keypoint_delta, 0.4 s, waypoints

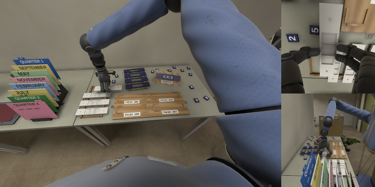R -260 548 521, -1 100 0, 6 0 -100, 41, tips 0 -32 159, 15 31 160, -15 31 160. Base. Head 1 50. Camera 606, 0 76 64, 100 0 0

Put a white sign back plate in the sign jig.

R644506451503501482501500512t500507497i500494498m500495498 B500500500
